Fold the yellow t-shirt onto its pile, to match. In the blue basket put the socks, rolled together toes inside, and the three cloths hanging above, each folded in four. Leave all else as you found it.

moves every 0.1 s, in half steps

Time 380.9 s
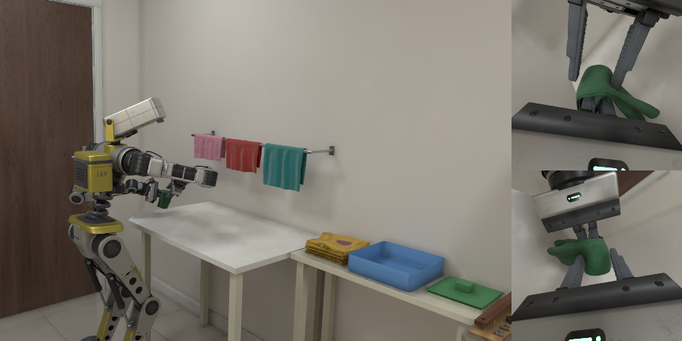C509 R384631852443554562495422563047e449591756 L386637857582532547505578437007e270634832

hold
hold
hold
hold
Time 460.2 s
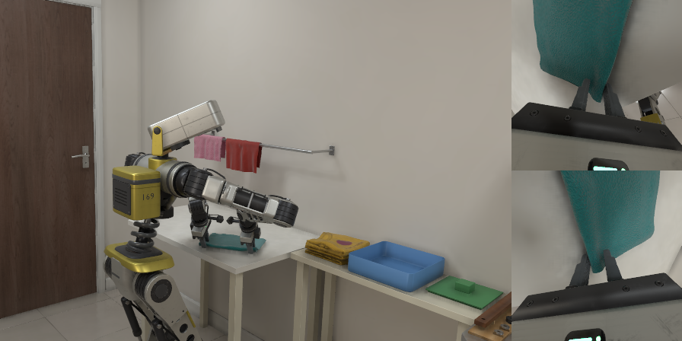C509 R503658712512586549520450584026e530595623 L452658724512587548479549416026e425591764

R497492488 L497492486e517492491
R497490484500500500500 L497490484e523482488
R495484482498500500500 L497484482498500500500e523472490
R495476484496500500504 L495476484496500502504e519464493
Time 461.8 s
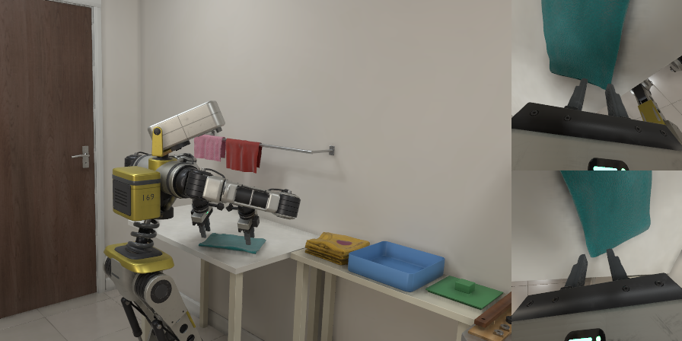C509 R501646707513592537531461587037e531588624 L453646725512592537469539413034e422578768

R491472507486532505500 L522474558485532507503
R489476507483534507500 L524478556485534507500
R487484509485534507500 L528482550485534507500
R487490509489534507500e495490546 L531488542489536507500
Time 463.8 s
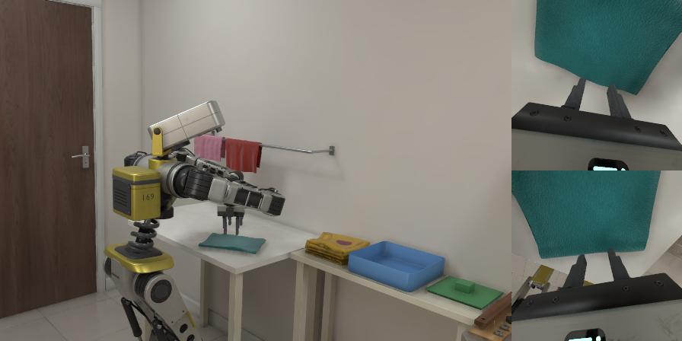C509 R480645719503600501599497489040e520595660 L483645756502600500401502510040e413572773

R485518513500526504500 L520518497500528504500
R487514511500520504500 L514514497500522502500
R489508507500514502500 L508510497500514502500
R496504502 L504504498
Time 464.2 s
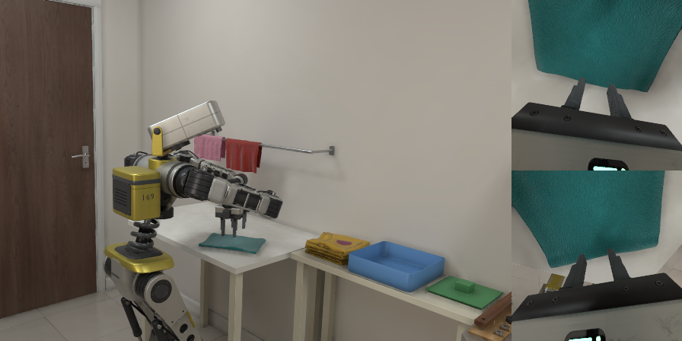C509 R477648721501600500597499476040e518598662 L486648755500600499403500524040e417575771

hold
hold
hold
R500508498500500500503 L498506494500500500503
R500516494500500502508 L497514486502500500507
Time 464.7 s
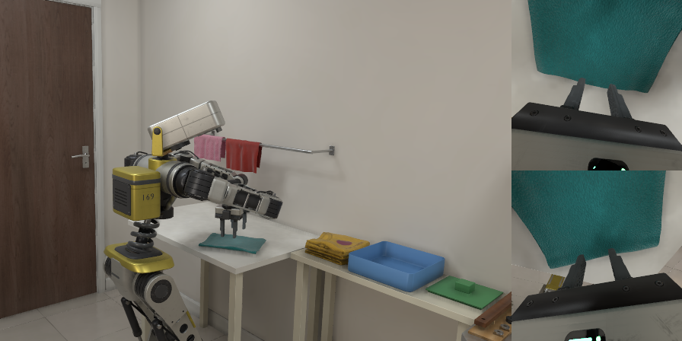C509 R477649720500600500597500476048e518598662 L486649754500600500403500524047e418575771

R501526492500498502500 L495524480e506506496
R501530492e503508488 L495530480500500498503e506506496
R500534494 L497534488500498498500
R500534498502500500500 L498534494
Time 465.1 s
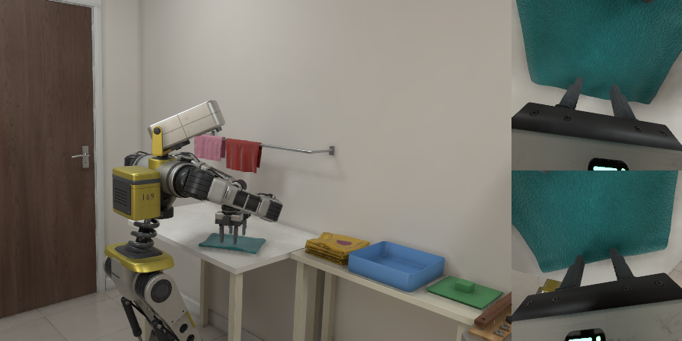C509 R477655719500600500597500477048e518601660 L485655751501600500403501523050e419577770

R500528498 L500528498
R500518498500500500503 L500520500
R500508500
R500502502500500500497
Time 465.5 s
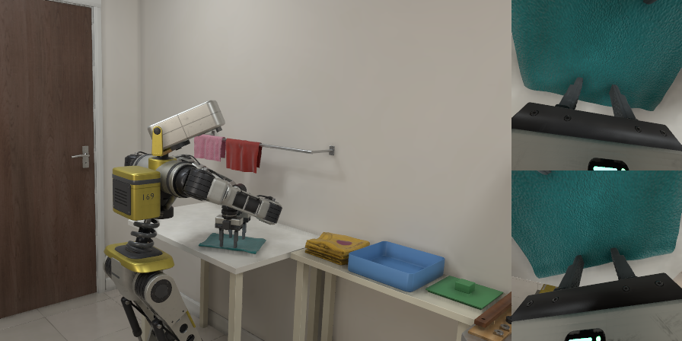C509 R477659719500600500597500477051e518603659 L485659751501600500403500523050e419579769

hold
L500500500
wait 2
R498502500 L500502500
R498504500500500500503 L500504500
L500506500
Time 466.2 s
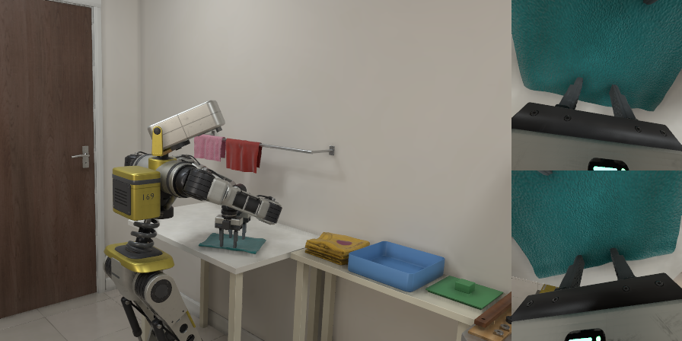C509 R477659719500600500597500477051e518603659 L485659751501600500403501523050e419580769

R500504500500500500497 L500508500
L500508500
R500504498 L500508500
hold
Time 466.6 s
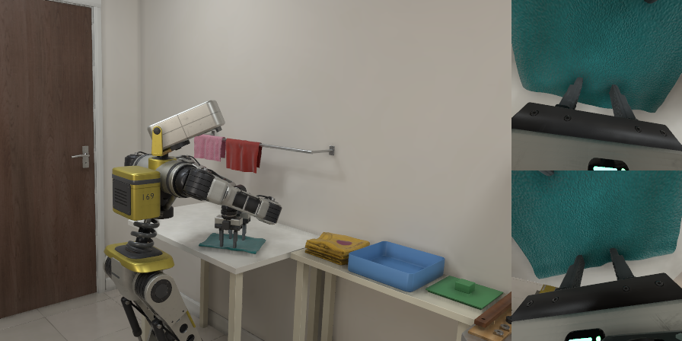C509 R477659719500600501597500477048e517603659 L485660751501600500403501523050e420580769

R502506500
hold
R500506500500500502503
R500504498500500502496 L500508500500500500493
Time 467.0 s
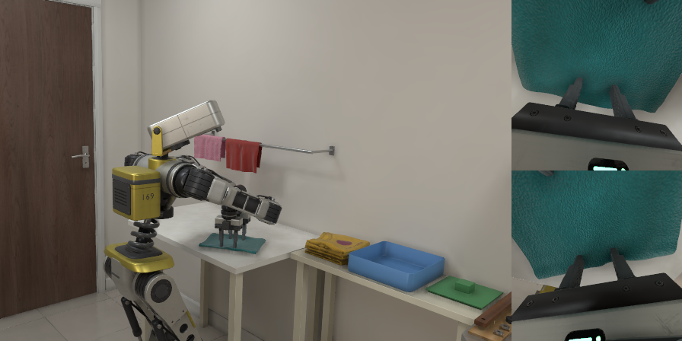C509 R477659719500600501597500477051e517603659 L485660751501600501403501523050e420580769

hold
R500504500 L500506500
hold
R500506500
R500504500500500500500
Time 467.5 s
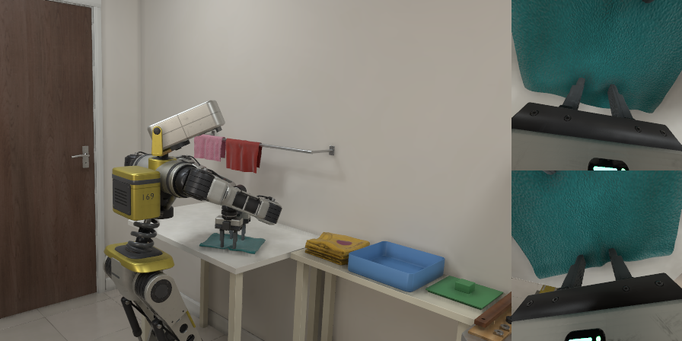C509 R477659719500600501597500477044e517603659 L485660751501600501403501523043e420580769

R500504500500500500495 L500506500500500502495
hold
R500506500 L500508500500500500500
hold
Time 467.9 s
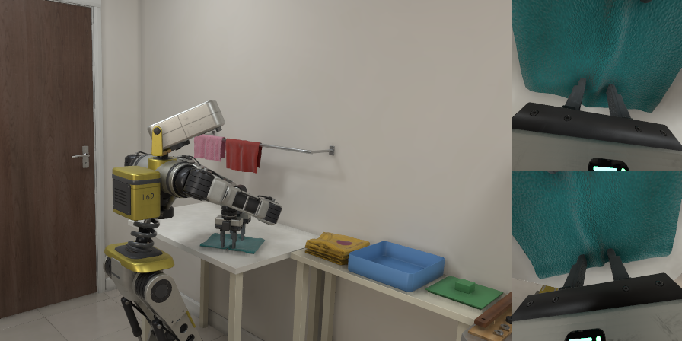C509 R477659719500600501597500477040e517603659 L485660750500600501403500523039e420580769

R500506500500500500494 L498506500500500500495
hold
R500504500
hold
R500506500500500502495 L498508502500500500494
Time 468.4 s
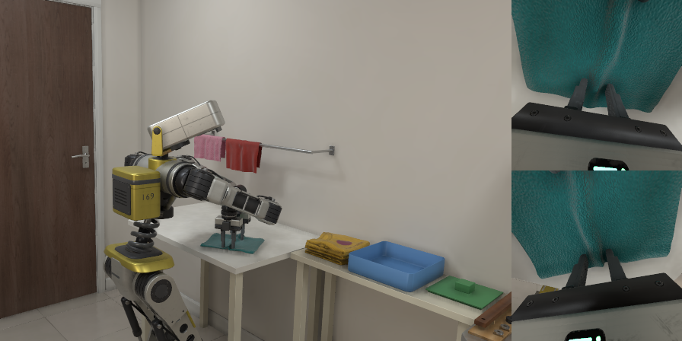C509 R477659719500600501597500477034e517603659 L485660750501600501403501523034e420580769

hold
R500504500
hold
R500506500498500500495 L498508502500500502495
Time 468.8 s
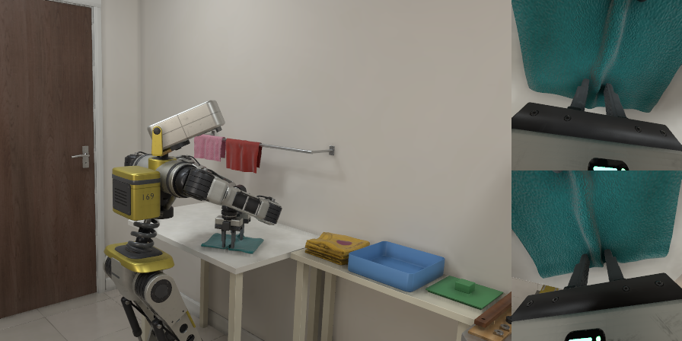C509 R477659719500600501597501477025e517603659 L485660750501600501403501523024e420580769

hold
R500504498500500500500
hold
R502506500500500500494 L500508502500500500494
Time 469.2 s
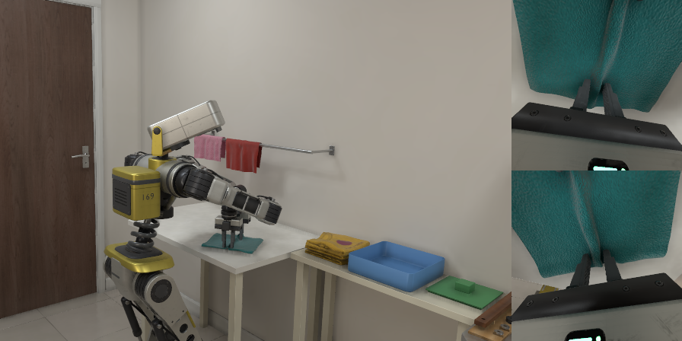C509 R477659719500600501597500477019e517603659 L485660750501600501403500523019e420580769

hold
R500506500
L498506502
R500506500500500500494 L498508502500500502494
hold
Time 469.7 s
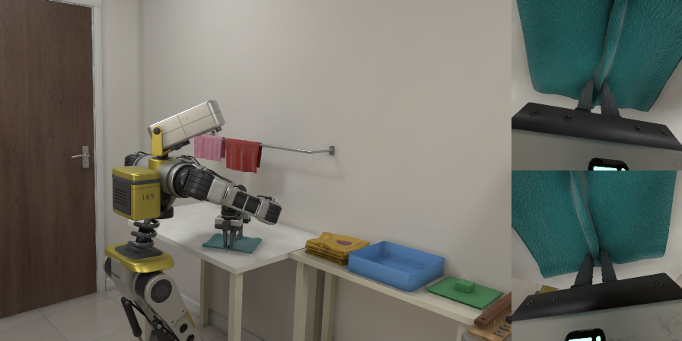C509 R477659719500600501597500477015e517603659 L485660750501600501403501524015e420580769

hold
hold
R502506498500500502494 L500506502500498500494
hold
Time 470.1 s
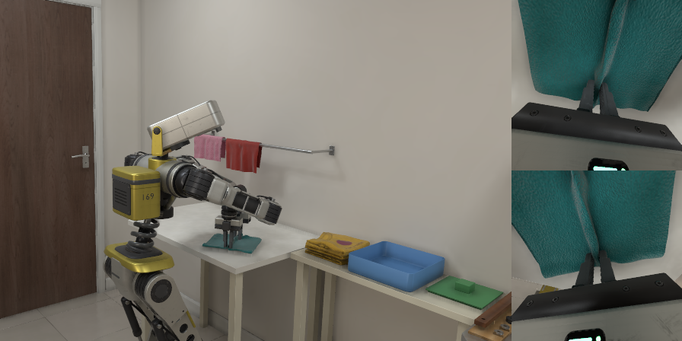C509 R477659719500600501597501477012e517603659 L485660750501600501403500523012e420580769

L498508502
hold
R500506498498500500494 L498508502500500500494
L498508502500500500494
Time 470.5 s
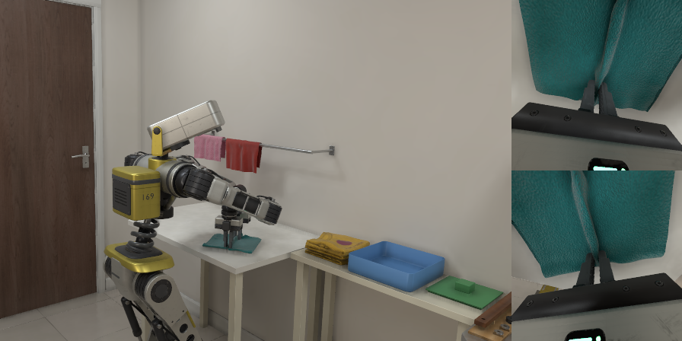C509 R477659719500600501597501478010e518603659 L485660750501600500403501523009e420580769

R502508498498500500495 L500508502500500502495
R502508498500500500495 L500508500500500502495
R502506498500502500495
hold
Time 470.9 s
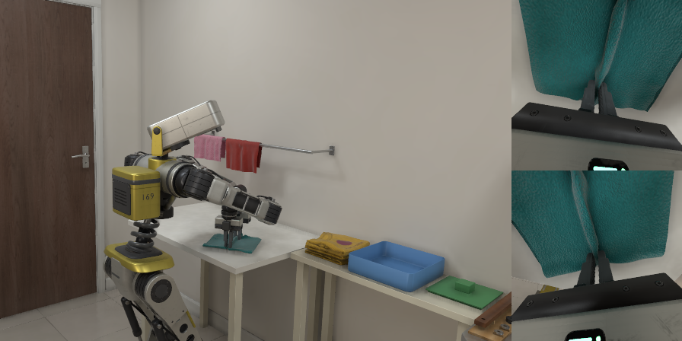C509 R477659719499600501597501477008e518603659 L485660750500600501403500523008e420580769

R502508498498500500500 L498508502
hold
hold
R502500498 L498500500
R502492498 L498490500
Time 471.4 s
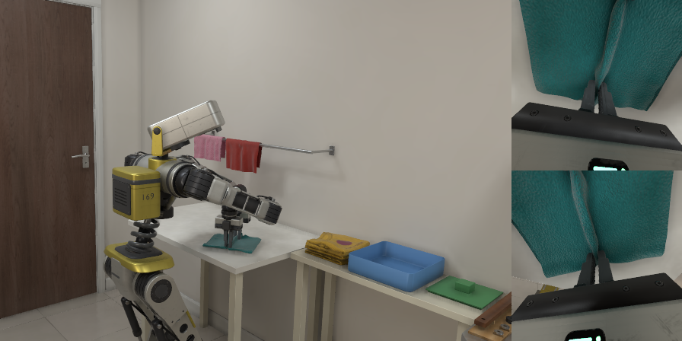C509 R477659719500600501597501477008e517603659 L485659750500600500403500523008e420580769

R502482496 L500480502
R500472496 L500470502500502500500
R500468498498500498500 L500466502
R500470498 L500468502
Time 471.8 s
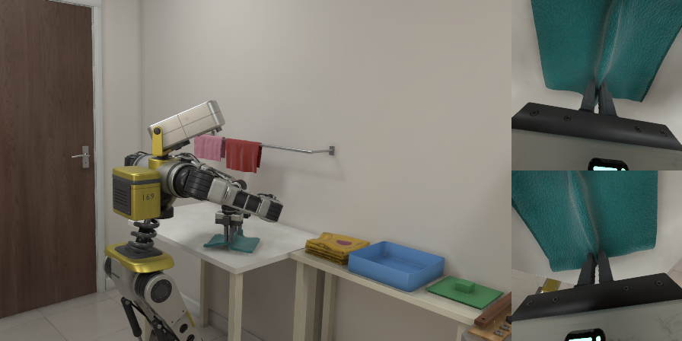C509 R477653719500600500597500477008e518601659 L485653750500600500403500524008e419577770

R498476498 L500474502
R500484498 L500482502
R500492500 L500490502
hold
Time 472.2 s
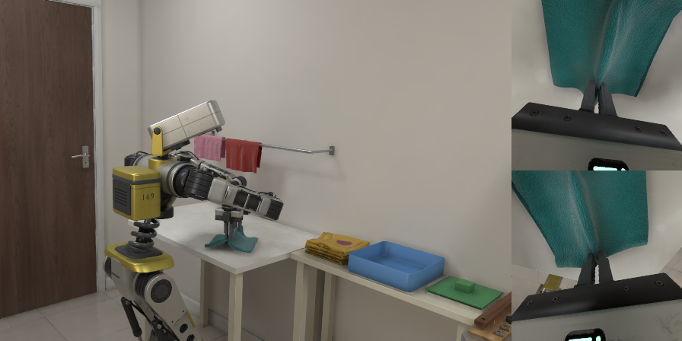C509 R477650719500600500597500477008e519599660 L485650750500600500403500523008e418575770

hold
hold
R500484498 L502484502
R498466498 L502466502
R498448498 L502446502
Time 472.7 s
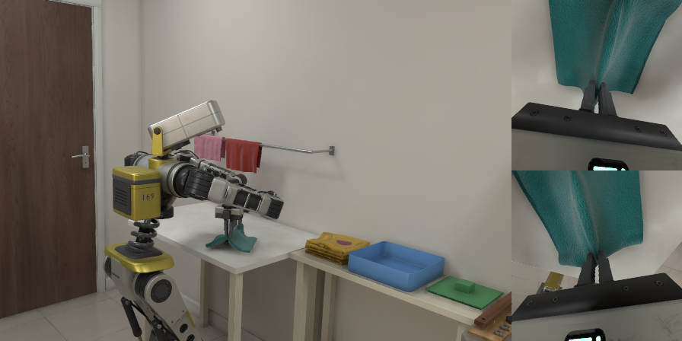C509 R477646719500600500597500477008e519598660 L485646750500600500403500523008e418574771

R498438498 L502438504500500502500e498464500
R500434498e507456513 L502434504
R500438498498500502500e511444509 L500436502
R500444498498496500500e510446507 L500440502500496498500
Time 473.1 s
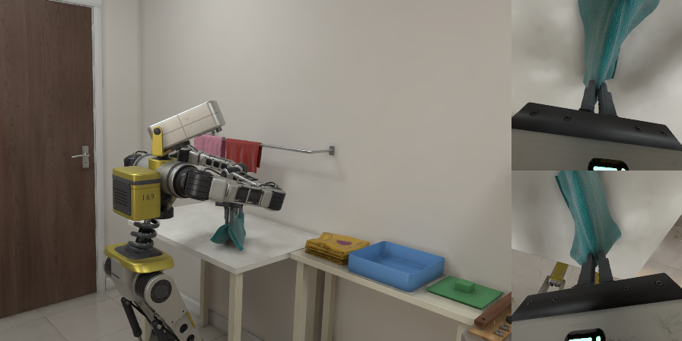C509 R477633719500600500597500477008e521589662 L485633750500600500403500523008e417567771

R502446498498492500500e506450506 L500446504500490498500
R508448497498482498500e508442501 L498448502500482496500
R519452493498472494500e506446498 L494450502500472494500
R527454492499468492500e509448491 L492454499500468494500
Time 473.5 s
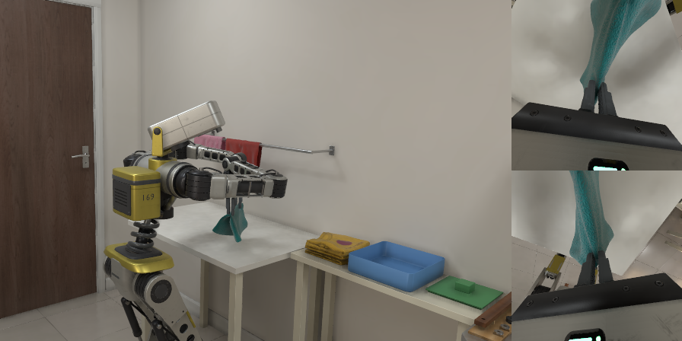C509 R479622718503600500599497489008e522578662 L484622750503600500401503511008e414561771

R531456492498468494500e509448483 L490456497500468494500e490486503
R535464493498468494500e509458481 L490462495500468494500e480480505
R534468495500468494500 L490466495501466492500
R532472496501468492500 L490472495501466492500
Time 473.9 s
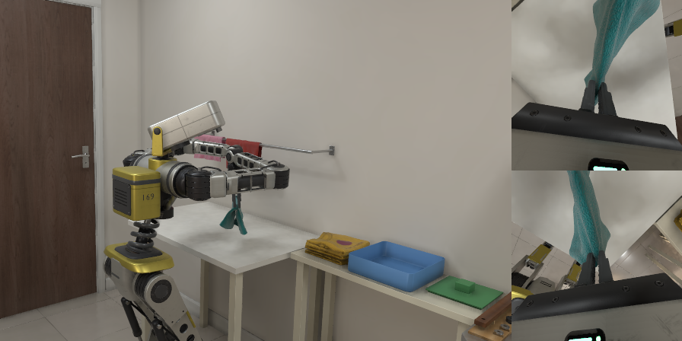C509 R486614717507600501599493513008e524569659 L483614749508600501401508488008e410557772

R528478498503470490500 L492478495503468492500
R528482500503470490500 L494480496505468492500
R528482500503468492500 L494480494505468492500
R528482502503468492500 L495482492505468492500
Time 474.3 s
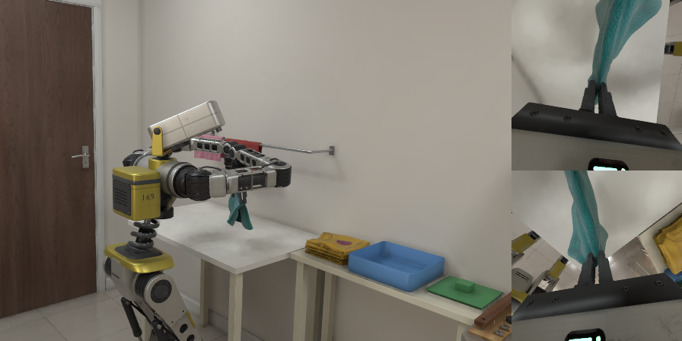C509 R492609717512599506593486535008e526567655 L481609748513599506407514466008e408554772

R530484504505470490500 L497484492505468492500
R530486506505470490500 L497486492505468492500e496478494
R530488506505470490500 L497488490505468492500
R528492506505472492500 L497490490505470492500
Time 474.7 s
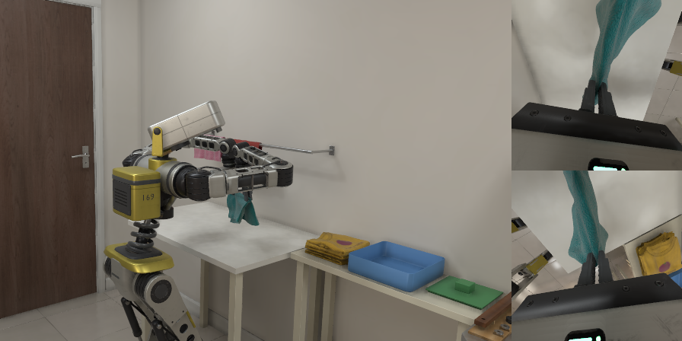C509 R498606718517598512582479554008e527566652 L481606746516598512418520447008e407550771

R524494506503474492500 L497494490505474492500
R520496505502480494500 L497498492502478494500
R516498505502484494500 L498500494502484496500
L498500498502490498500
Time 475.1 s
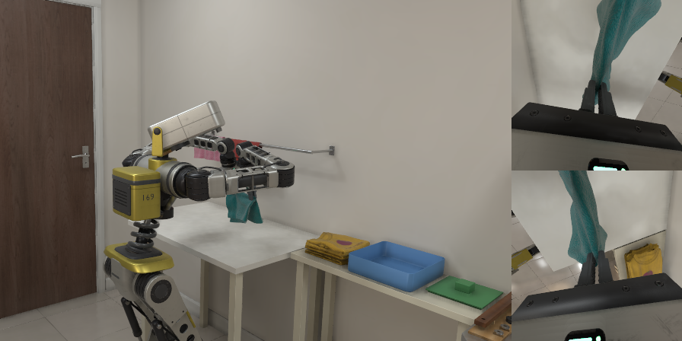C509 R502605719518597517571475565008e528566649 L480605744519597517428525435008e408548770

R504502500
hold
hold
hold
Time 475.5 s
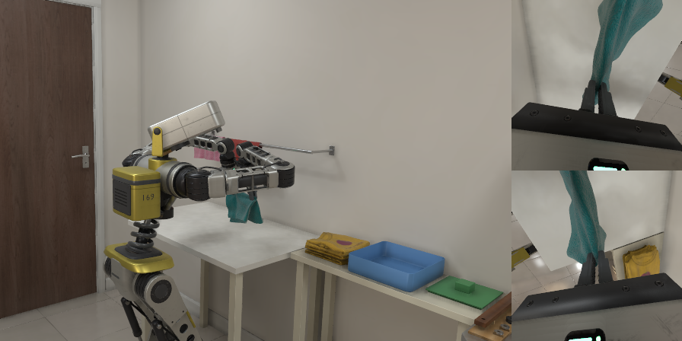C509 R503605719519597517571474566008e528566649 L480605744519597518429526434008e408548770

hold
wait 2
B498500500
B488500500
B474500500
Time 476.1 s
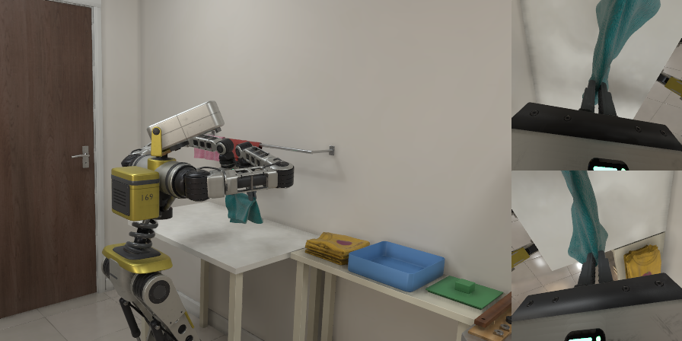C509 R501606718518597517571475566008e527566648 L479606742518597517429525434008e407548769

B464500500
B467500500
B480500500
B495500498
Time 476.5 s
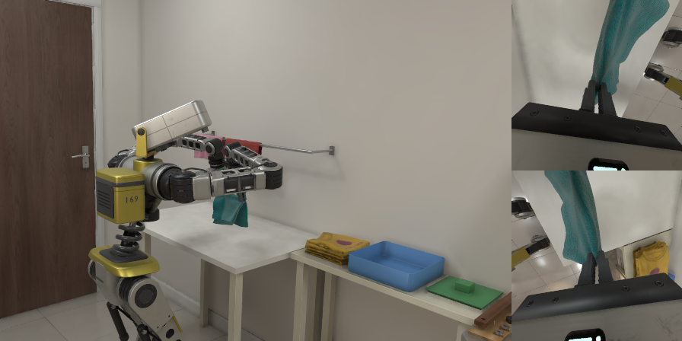C509 R491605709519597518571474566008e518566639 L469605733519597518429526434008e397548760

B502500493
L502502502 B502500486
B501500478
B500500471
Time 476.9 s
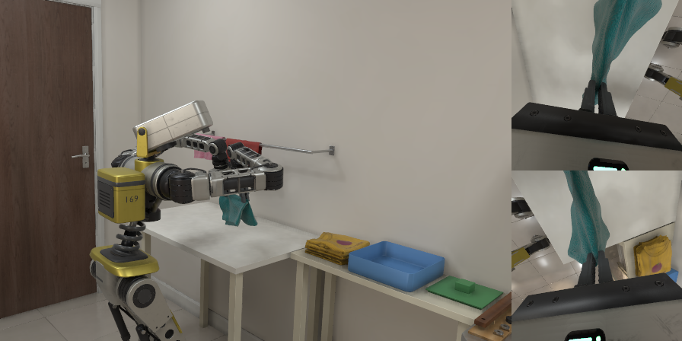C509 R495605705520597516574474563008e518566635 L474605731520597517426526438008e402548761

B500500465
L500500500 B499500459
B499500452
B500500446
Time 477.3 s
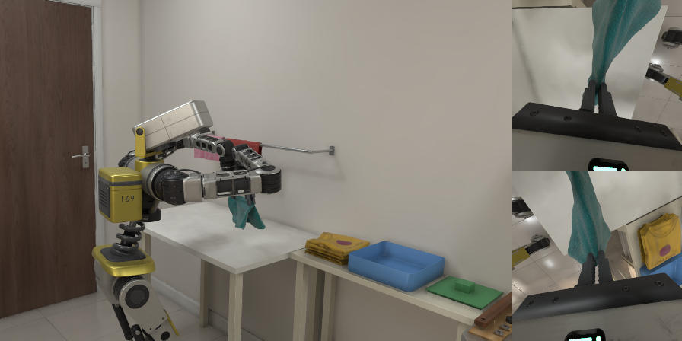C509 R502605692522597514581474553008e515566621 L485605720521597514419526447008e416548759

R502500498 L500500500500502500500 B500500441
B500500437
B500500432
B500500428
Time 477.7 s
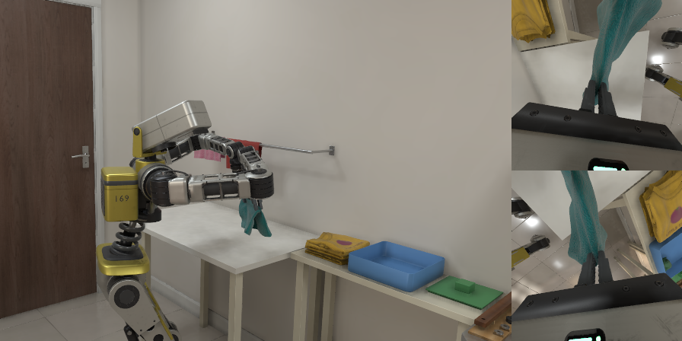C509 R509605672524597509590474536008e509566600 L498605703524597509410526464008e437548755

R500500498 L500502500 B500500424
B500500421
R500500498 B500500419
L500500500 B500500417
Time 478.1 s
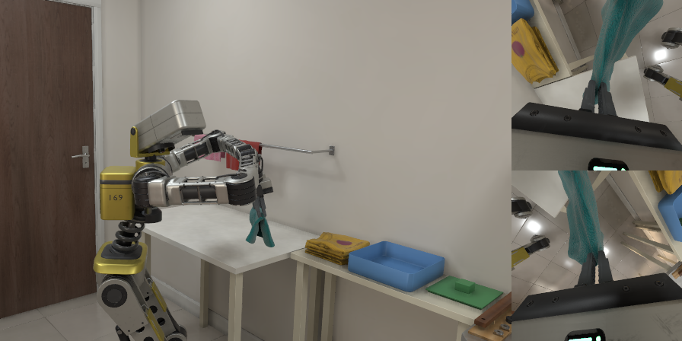C509 R512605646525597503596474514007e495566576 L508605678525597503404526486008e461548743

R500500498 B500500415
B500500414
B500500414
B500500415
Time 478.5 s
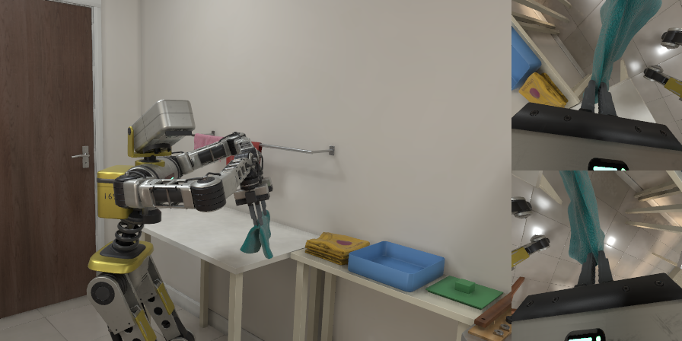C509 R508605617525597497596474489007e474566554 L513605650525597497404526511008e484548725

B500500416
B500500417
B500500419
B500500421
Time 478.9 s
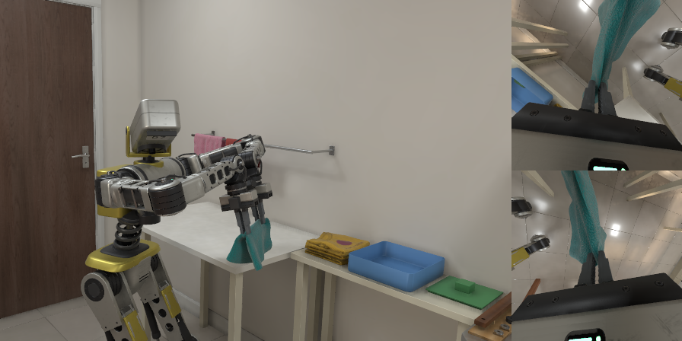C509 R498605592524597491590474466007e449566539 L510605622524597491410526534007e500548702

B500500424
B500500428
B500500433
R500500500 L500500504 B500500438
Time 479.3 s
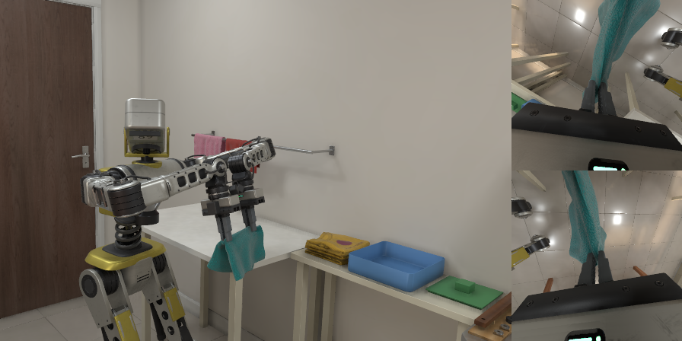C509 R484605573522597486581474448007e425566531 L503605600521597486419526552007e510548679

B500500442
B500500447
B500500453
R500500500 B500500460
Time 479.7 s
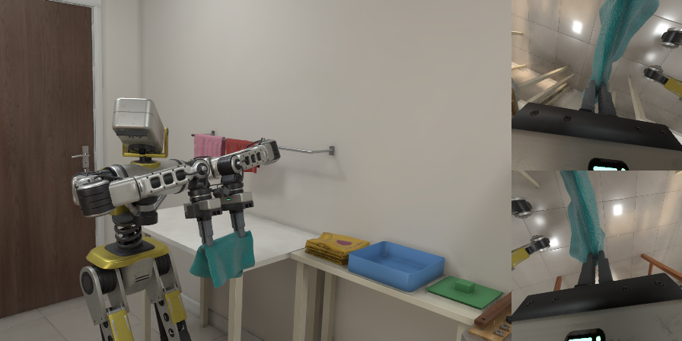C509 R472605561519597483572474436007e406566529 L494605585519597483428526564007e514548662

B500500466
B500500473
L502500502 B500500480
B500500487
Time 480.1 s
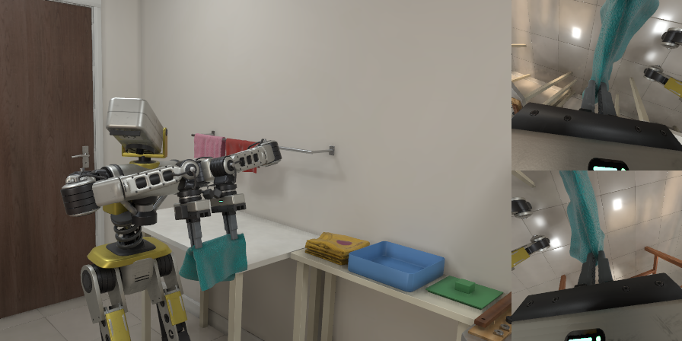C509 R466605556518597482568474431007e396566529 L490605579518597481433526569007e515548652

R502500500 L504500504 B500500493
B504500498
B513500500
L502502500 B525500500
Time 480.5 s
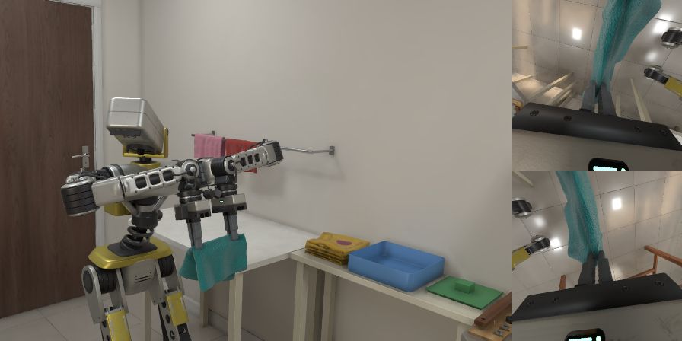C509 R467605554518597481567474430007e397566528 L491605576518597481433526570007e516548650

B536500500
B546500500
B554500500
B560500500
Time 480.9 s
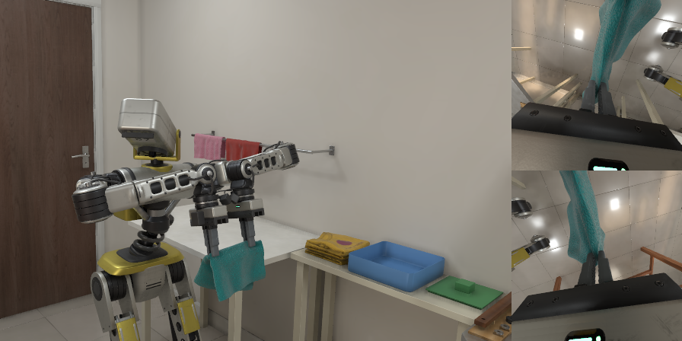C509 R480605541518597481567474430007e409566514 L503605564518597481433526570007e529548636

B565500501
B567500501
B566500500
B563500500
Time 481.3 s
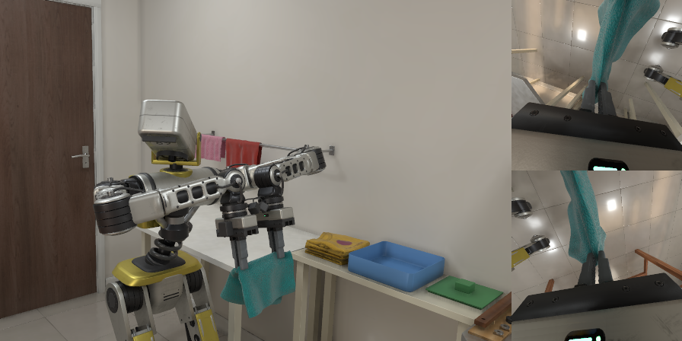C509 R502605518518597481567474430007e429566494 L526605541517597481433526570007e549548616

B558500500
B552500500
B544500500
B534500501
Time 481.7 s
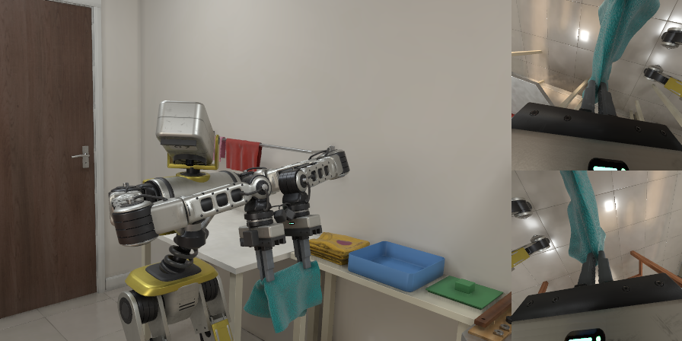C509 R517606503518597482567475430007e445566478 L541605525517597481433525570007e565548600

B523500500
B511500500
B503500502
B502500508
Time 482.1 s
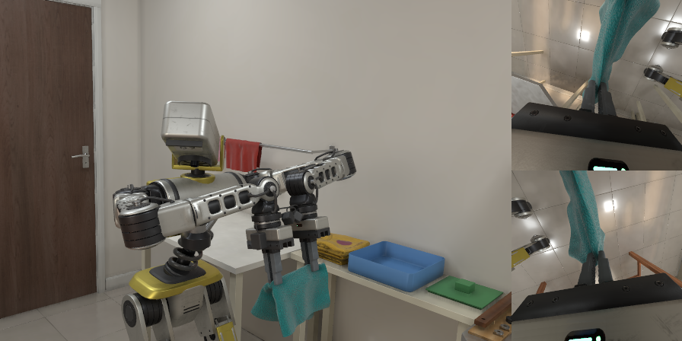C509 R520605500518597482568474431007e450566473 L544605523518597481433526569007e569548596

B507500514
B512500521
B515501528
R500500500500500500500 B518501535
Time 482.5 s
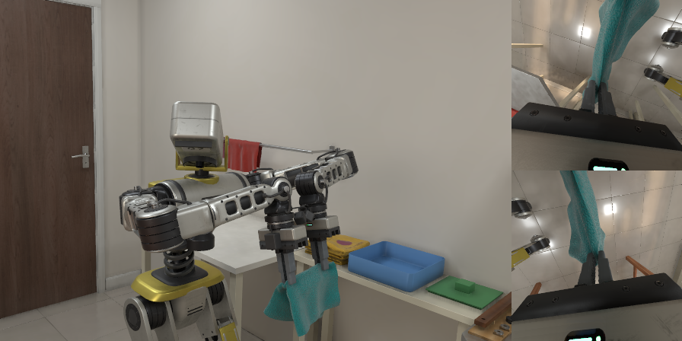C509 R530605502519597483572474436007e460566470 L552605526519597483428526565007e572548600

B521501541
L504502502 B524501547
B526501553
L502500502500498500500 B529501558
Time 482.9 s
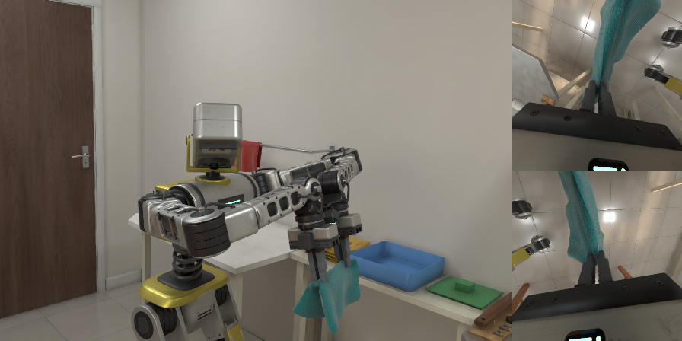C509 R550605507522597486581474447007e484566465 L568605534521597485420526554007e577548609

R500500500 L502500502 B531502563
B534502568
R502500500 B536502572
B538503575
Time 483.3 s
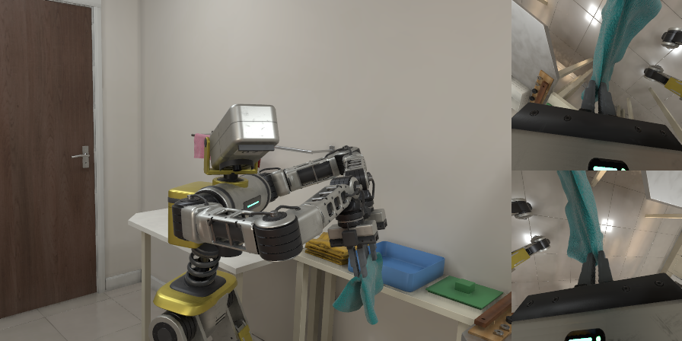C509 R577605518524597491590474464007e519566464 L589605548524597490410526536007e582548624

B539503578
L502500504 B540503581
B541503583
B542503585
